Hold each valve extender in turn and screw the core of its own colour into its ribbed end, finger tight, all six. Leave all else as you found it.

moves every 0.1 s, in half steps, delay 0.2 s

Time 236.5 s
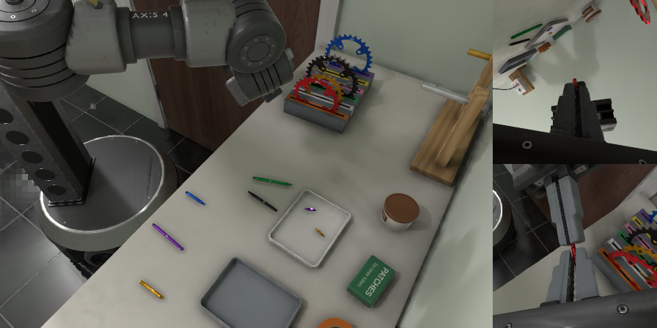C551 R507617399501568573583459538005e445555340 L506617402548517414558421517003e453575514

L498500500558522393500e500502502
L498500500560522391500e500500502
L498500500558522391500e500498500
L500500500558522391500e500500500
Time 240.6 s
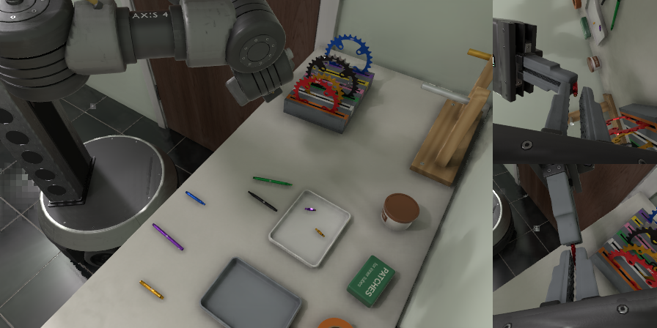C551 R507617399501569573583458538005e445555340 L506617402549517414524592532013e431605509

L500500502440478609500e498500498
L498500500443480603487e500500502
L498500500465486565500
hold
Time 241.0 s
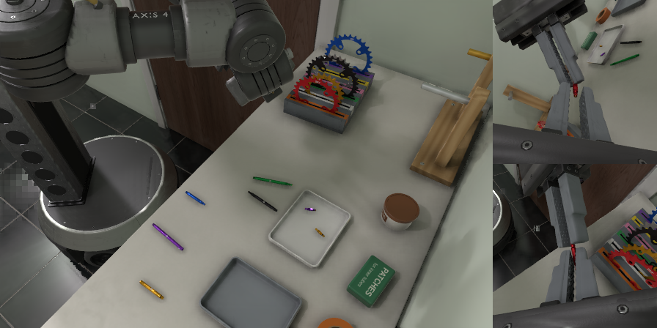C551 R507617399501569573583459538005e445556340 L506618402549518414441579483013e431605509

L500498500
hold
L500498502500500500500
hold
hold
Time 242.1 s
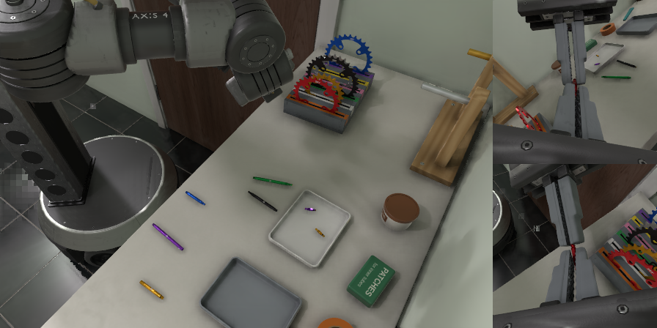C551 R507617399501569573583458538005e445556340 L506618402549518414436574479003e431605510

L500498500558522393500
L500498500560522391500
L500498500558522393500e540454513
L500498500558522393500
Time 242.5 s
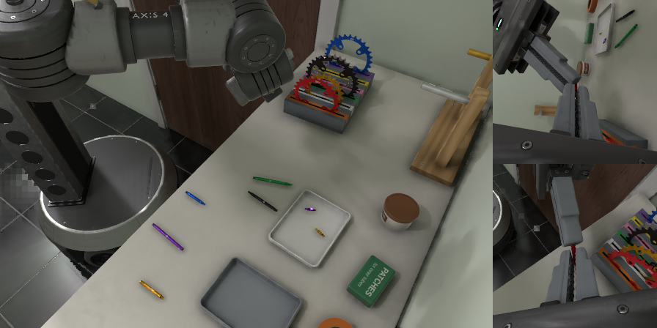C551 R507617399501568573583458538005e445556340 L506617402549517414505597522003e438599515

L500498500558522391500
L500500500558522393500e532448498
L498500500558520393500
L498498500558520393500e529444488
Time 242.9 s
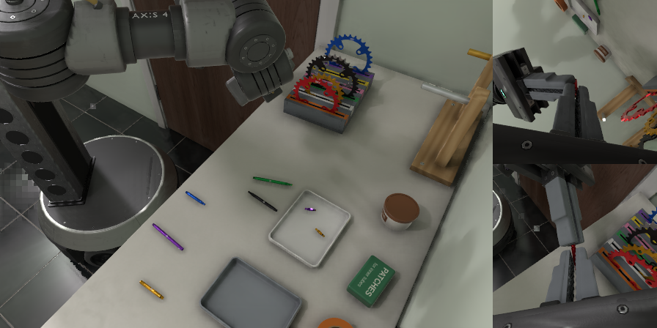C551 R507617399501568573583458538005e445555340 L506617402548516414577539550003e448587517

L498500500558522393500
L500498500558522393500
L500498500558522391500e510466485
L500498500558522391500e505482491
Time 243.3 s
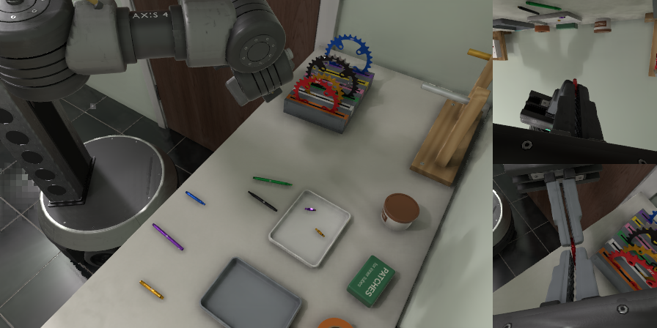C551 R507617399501568573583459538005e445555340 L506617402548517414581454536003e452576514

L498500500558522393500e502494498
L498500500558520393500e500502502
L500500500558520391500e498502502
L500500500558522391500e500500500
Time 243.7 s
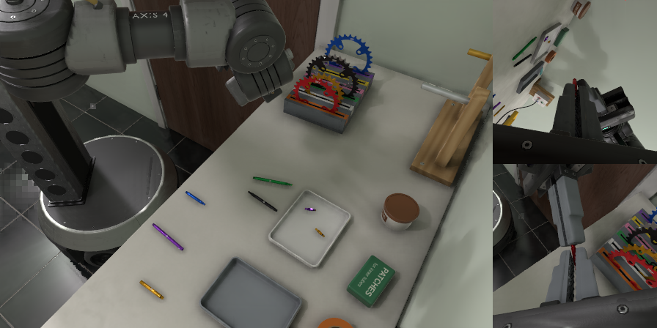C551 R507617399501568573583459538005e445555340 L506617402547517414534406499003e453574513

L500498500558522393500e500500502
L498498500560522391500e500500502
L498500500558522391500e498502502
L498500500558522391500e500502500
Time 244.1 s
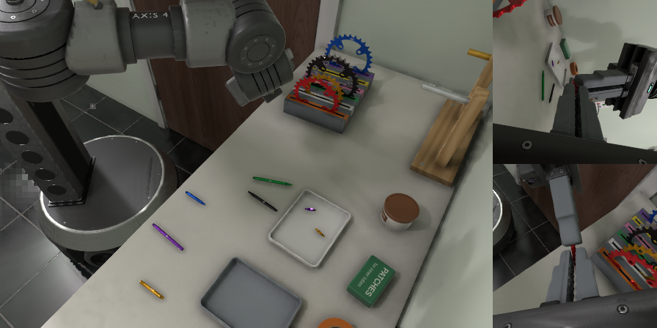C551 R507618399501569573583459538005e445555340 L506617402548518414458419460003e453574513

L500500500558522391500e500500500
L500498500558522391500e500498498
L500500500558522391500e498502500
L500500500555520400510e498504502
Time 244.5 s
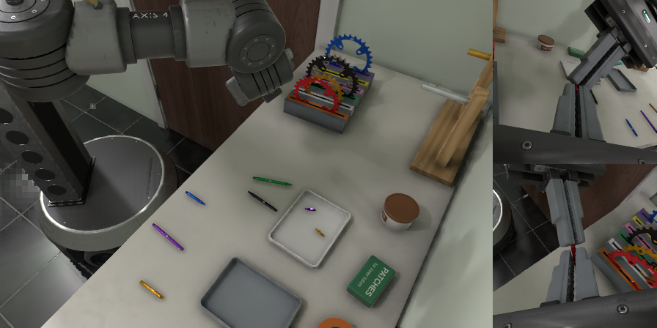C551 R507617399501569573583459538005e445555340 L506617402548518414413504452003e453574513

L500500502535514435500
L500498502513506474500
hold
hold
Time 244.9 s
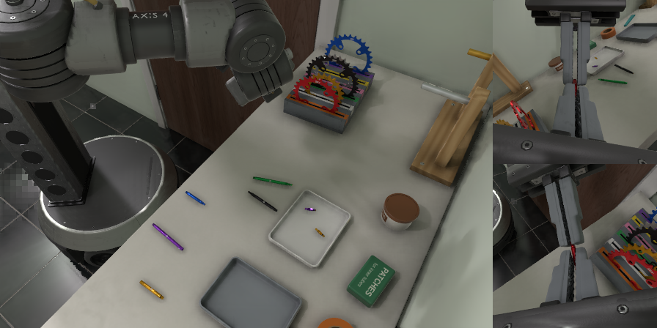C551 R507617399501569573583458538005e445556340 L506617402548518414428564473003e453574513

hold
hold
L500500500
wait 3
L500500500478490543500
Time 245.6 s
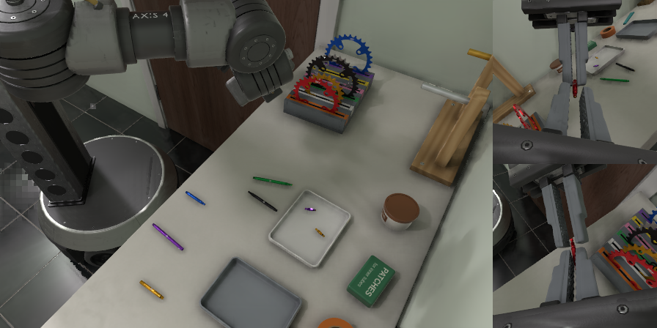C551 R507618399501569573583459538005e445556340 L506617402548517414428564473013e453574513

L500500500453482587500
L498500502442478607500
L498498502442480607500
L498498500440480609500
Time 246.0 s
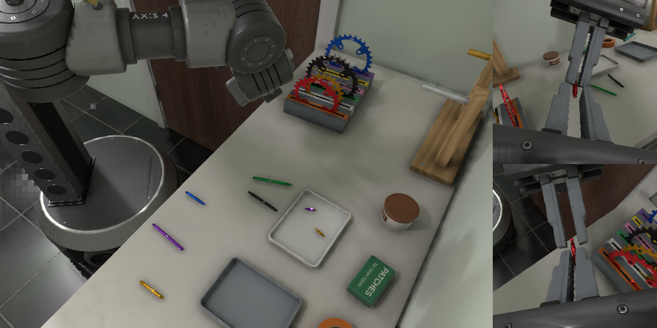C551 R507618399501569573583458538005e445556340 L506618402548518414414525456013e452578515

L500500500440478609500
L500500500442478607500
L500500502442478607500
L500498500442478609500
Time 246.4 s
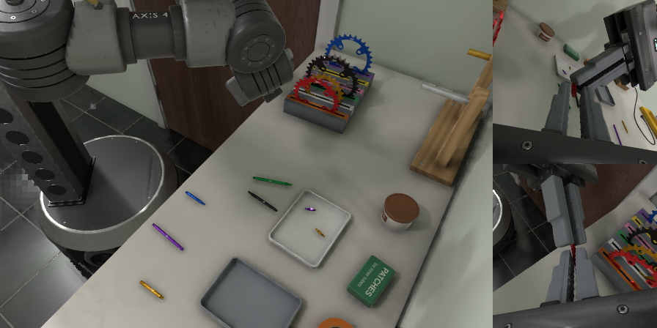C551 R507617399501569573583459538005e445556340 L506618402548518414435441452013e446589517

L500500500442478607500
L500500500442478605500
L498500500442478607500
L500498500442480607500
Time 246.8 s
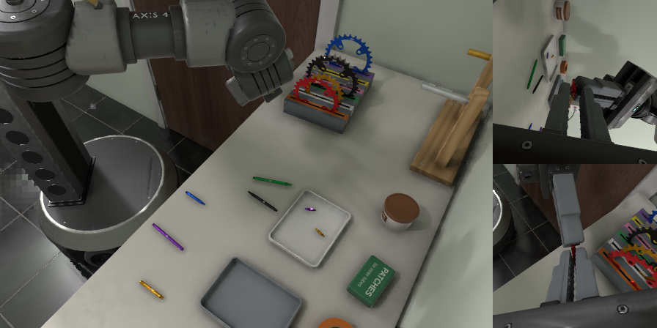C551 R507618399501569573583459538005e445556340 L506618402548517414516402489013e437601514

L500498500442480607500e473518477
L500500500442478607500e486508490
L500498500442478607500e498500498
L500500500442478607500e502498502
